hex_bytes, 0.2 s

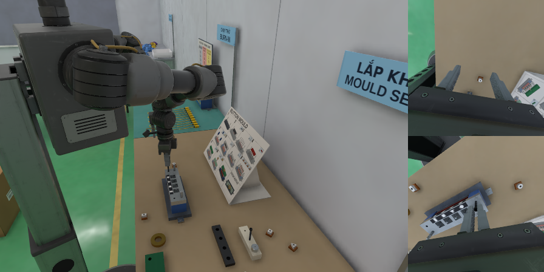R -159 603 905, 1 100 1, 1 -1 100, 8. L -217 585 1139, 0 100 0, 97 0 25, 68. Base. Camera 728, 0 46 89, 100 0 0

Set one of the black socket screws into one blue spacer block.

80A7FC835800800800FFF80080080080080080061D800800800
